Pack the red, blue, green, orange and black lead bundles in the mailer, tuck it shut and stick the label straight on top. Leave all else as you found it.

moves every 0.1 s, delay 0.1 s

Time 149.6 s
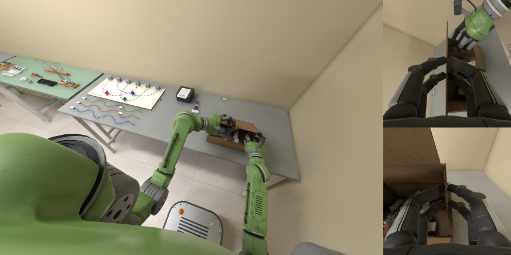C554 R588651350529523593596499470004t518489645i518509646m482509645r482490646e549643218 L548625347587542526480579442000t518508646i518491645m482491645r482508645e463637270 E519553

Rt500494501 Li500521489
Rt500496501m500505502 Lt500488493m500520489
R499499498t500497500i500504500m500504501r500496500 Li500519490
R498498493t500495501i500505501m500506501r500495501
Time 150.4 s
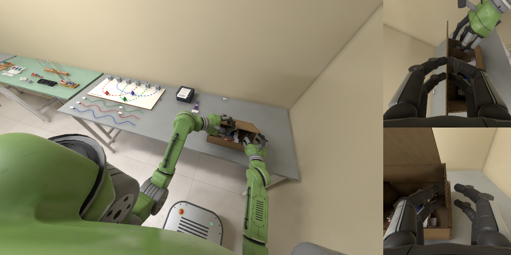C554 R585649343529523593596499470029t518477646i518522647m482523647r482477646e546641208 L548625347587542526480579442000t518507645i518493644m482493645r482507644e463637270 E519553

R485481468499501498500t500490500i500511500m500510500r500490500 L499499499503500499500
R480475470497501498500 L499499500504500499500
R478468473496502498500t500499500i500502500m500501500r500499500 L500500500503500499500
R480462479496501499500t500497500i500504500m500504500r500496500 L500500499504500499500
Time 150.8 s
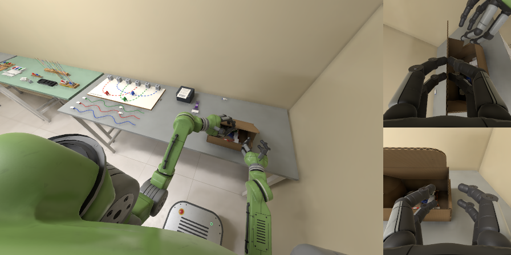C554 R578640329531525592595496469048t518468646i518532647m482532647r482468646e547636195 L548625347588539528481581445000t518507645i518493645m482494645r482507644e463637269 E519553

R483458487495499501500t500492500i500508500m500508500r500491500 L500499499505500498500
R487455500492497505500t500486500i500514500m500514500r500486500 L500499500505500498500m500518490r500481489
R490453512490494508500 L500500500505500498500
R492457520490492510500 L499500500506500498500
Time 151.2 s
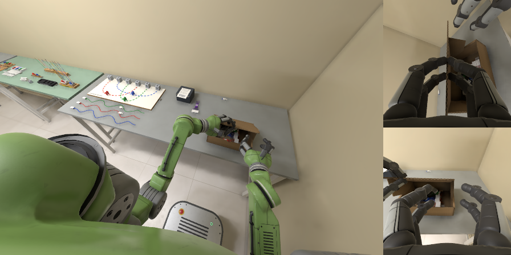C553 R571621326527535590596497472066t518459647i518541647m482540647r482459647e550634205 L548625347588535530483585450000t518507644i518493645m482494644r482508644e462638267 E519553

R494464525490492511500 L499500500506500498500
R499479534489493511500 L500499500507500498500
R503493543489493512500 L500500500507500498500
R505501546490494513500 L500500500506500498500t500490495i500520489m500516491r500479489
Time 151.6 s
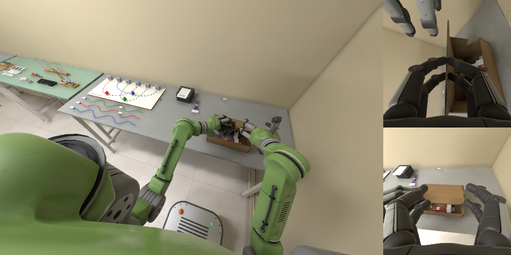C554 R569610339510552585598509482074t518455646i518545647m482545647r482456646e553628235 L548625347589530533486590458000t518506644i518493645m482495644r482508644e460640264 E519553

R505506546491495512500e516482553 L500499500506500498500
R504509548491495512500e517483552 L500499500507500499500
R503511548491494513500 L500499500507500499500
R499517545492494511500 L500500499507500498500
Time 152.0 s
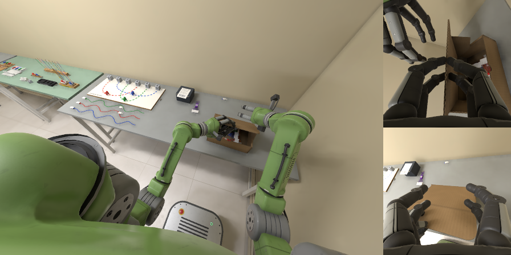C554 R571613360492565576596526488074t518455646i518545647m482545647r482455646e560620258 L548625348590525536488593466000t519506644i518492645m482495644r482509645e459641262 E519553

R493525541494495509500 L499500499507500498500
R486532538496495508500 L499500500506500498500
R482537535497494507500 L499500500506500498500
R481539534498494507500 L500500500506500499500
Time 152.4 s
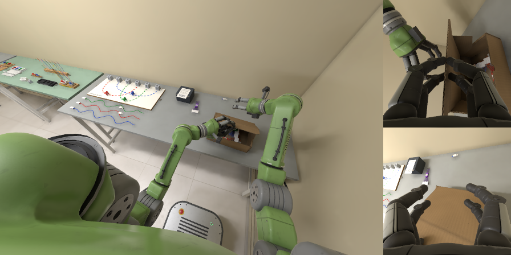C554 R567624378476569568592538494074t518455646i518545647m482545647r482455646e563616270 L548625348591519537491596473000t519505644i518492645m482495644r482509645e458642260 E519553

R481539533498495507500 L500500500506500499500
R482539530497495506500 L500500500506500499500
R485538526497495504500 L500499500505500499500
R490533517496496503500 L500499500504500499500
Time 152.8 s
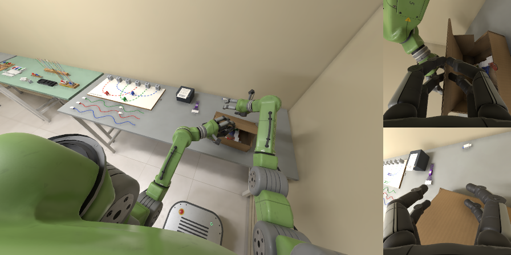C554 R559640392464570562589546500074t518455646i518545647m482545647r482455646e564614281 L549625348591514538493598480000t519505644i518491645m482495644r482509645e458642259 E519553

R494528507495497501500 L500500500504500499500t500492497m500515492
R497522500496498500500
R498516496498499500500
R498510495499499500500 L500498498502500501500t500493496i500523488r500477488
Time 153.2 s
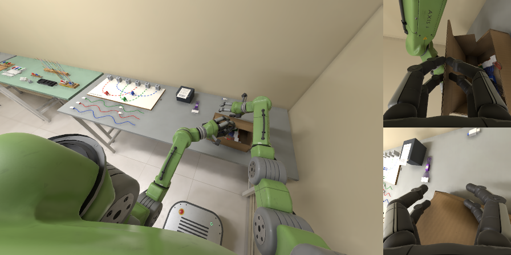C554 R556651395460573556588548501074t518455646i518545647m482543647r482455646e565612285 L549626348591512539495598483000t519504644i518490645m482496644r482510645e458643258 E519553

R498508496m500503500 L500499498503500500500
L500502499506500499500m500513493
Rm500506500 L500504499510500498500
L500506499513501496500
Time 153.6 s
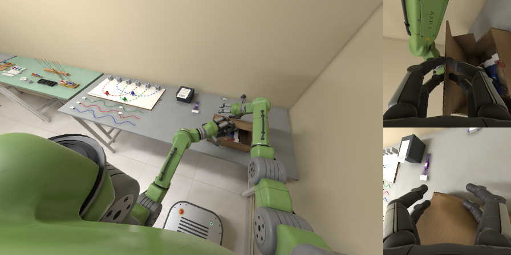C554 R556652395460573555588547502074t518455646i518545647m482541646r482455646e565612285 L549626348591509540496599487000t519504644i518490646m482496644r482510645e457643257 E519553

Rm500507501 L500508499515501496500
Rm500508501 L501509500517500495500i500524487
L501509500519500495500t500494497
Rm500509501 L501510501519500495500
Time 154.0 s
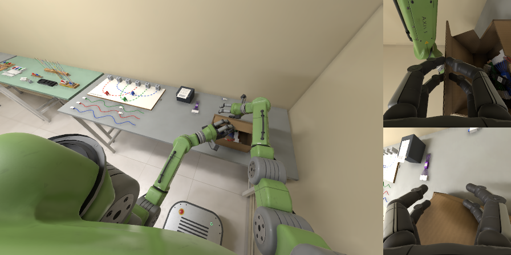C554 R556651395460573555588547502074t518455646i518545647m482542646r482455646e565612286 L549629348592493539504600509000t519504644i518490645m482496644r482510644e456646256 E519553

L501510502518500494500
Rm500509500 L501510502519500494500
Rm500510500 L501510503519500495500i500525486
L502509504517500495500
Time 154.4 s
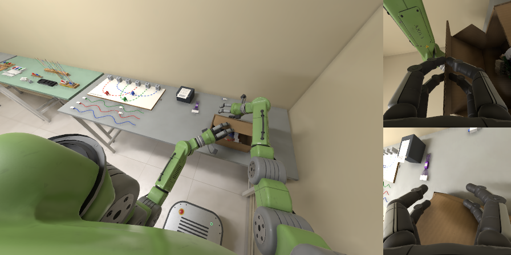C554 R556651395460573555588547502074t518455646i518545647m482543646r482455646e565612286 L549633348590475535512593535000t519505644i518491645m482496644r482509644e458647258 E519553

Rm500511500 L501507504516500495500
L501506503514500496500r500477488
Rm500511500 L501505503511500497500t500495497i500519491m500510495r500482492
L501504503t500498499i500507497m500504498r500494497
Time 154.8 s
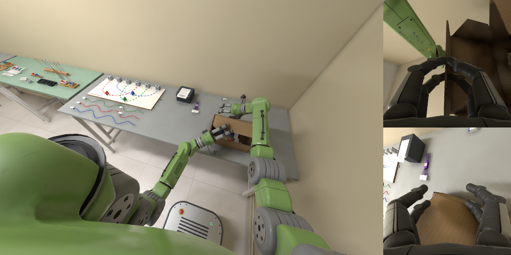C554 R556652395459573555588547502074t518455646i518545647m482548647r482455646e564612285 L549636350588462528518582554000t519505644i518492645m482495644r482509644e460648264 E519553

Rm500505500 L502504504t500501500i500499500m500500499r500501500
L502506504499500501500t500501500i500498500m500499500r500502500
Rm500503500 L502507504497500502500t500502500i500498500r500503501
Rm500501500 L502507505495500502500t500502500i500499500m500501499r500504501
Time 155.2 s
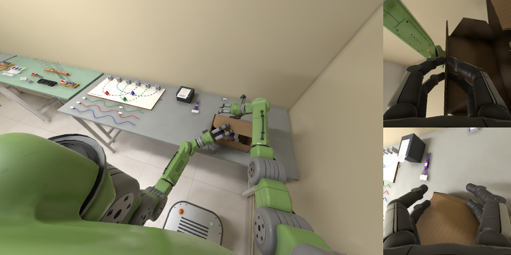C554 R556652395459573555588547502074t518455646i518545647m482550647r482455646e565612285 L550638351588461527519581556001t519506645i518489646m482491645r482509644e461648266 E519553

L502506504493500502500t500507501i500495500m500496499r500507501
Rm500500499 L502504502489500504500t500514501i500487500m500489499r500513501
Rm500499499 L502503500486500505500t500519501i500479500m500483499r500518501
Rm500499499 L501502499484500506500t500516501i500481500m500484499
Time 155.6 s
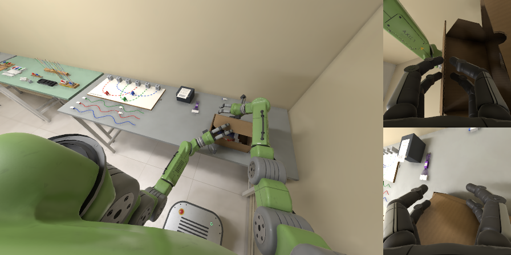C554 R556652395459573555588548502074t518455646i518545647m482548647r482455646e565612285 L550640353589469532515588545020t519517646i518480646m482478646r482519646e460648263 E519553

Rm500499500 L501501498482501506500i500486500m500488499r500508501
Rm500499500 L500500498482500506500i500492500
Rm500499500 L499500497482500506500
Rm500499500 L499499497482500506500i500499500m500504500
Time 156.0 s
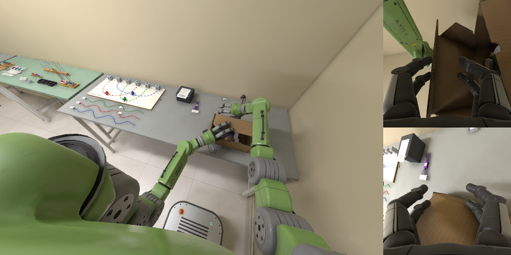C554 R556652395459573555588548502074t518455646i518545647m482547646r482455646e565612285 L550641352591486538507598521051t519529646i518463646m482460645r482530647e458647259 E519553

R499503497499500500500m500498500 L499498497482500507500i500505500m500508501
R499504497499500499500 L499499496481500507500i500507500m500511501
R499504497499499499500 L499499496481500506500i500507500m500514501
R499503497498499499500m500498500 L500499496481500507500m500516500
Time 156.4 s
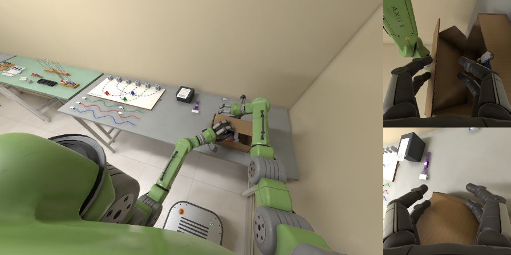C554 R556653395460574554589546503074t518455646i518545647m482546646r482455646e565612286 L549641351592505540498600494047t519529646i518467646m482459646r482530647e457645258 E519553

R499504497498499499500 L500499496480501507500m500516500
R499504497499499499500m500497500 L500500496481501507500m500516499
R499503497499499499500 L500502497482500507500m500517499
R498504497498498498500 L500504497484500506500m500517498
